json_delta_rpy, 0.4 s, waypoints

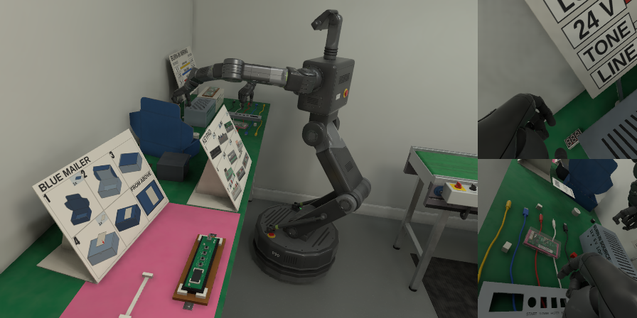R 490 -40 79, 0 1 -100, 0 100 1, 49, tips 15 3 124, 15 91 125, 6 43 74, -10 40 66, -21 39 60. L 661 353 116, 3 -11 -99, -94 -33 1, 21, tips 16 -22 106, 17 -72 108, 6 -44 74, -10 -40 66, -21 -39 60. Base. Camera -635 1700 726, 49 -75 -44, -81 -58 8

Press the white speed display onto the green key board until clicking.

{"right": {"position": {"x": 8.5, "y": 7.6, "z": -11.2}, "rotation": {"roll": -0.1, "pitch": -0.2, "yaw": 21.0}, "grip": 0.51, "thumb": {"thumb_x": 0.0, "thumb_y": 0.1, "thumb_z": 0.0}, "index": {"index_x": 0.0, "index_y": 0.2, "index_z": 0.0}, "middle": {"middle_x": 0.0, "middle_y": 0.0, "middle_z": 0.1}, "ring": {"ring_x": 0.0, "ring_y": -0.1, "ring_z": -0.2}, "little": {"little_x": 0.5, "little_y": 0.0, "little_z": -0.8}}, "left": {"position": {"x": 21.7, "y": 12.3, "z": -70.3}, "rotation": {"roll": 0.0, "pitch": -0.4, "yaw": 0.1}, "grip": 0.22, "thumb": {"thumb_x": 0.0, "thumb_y": 0.1, "thumb_z": 0.0}, "index": {"index_x": 0.0, "index_y": -0.1, "index_z": 0.1}, "middle": {"middle_x": 0.0, "middle_y": 0.0, "middle_z": 0.1}, "ring": {"ring_x": 0.0, "ring_y": 0.0, "ring_z": 0.1}, "little": {"little_x": 0.1, "little_y": 0.0, "little_z": 0.1}}, "base": {"forward": -0.1, "left": 0.1, "turn_left": 0.0}}
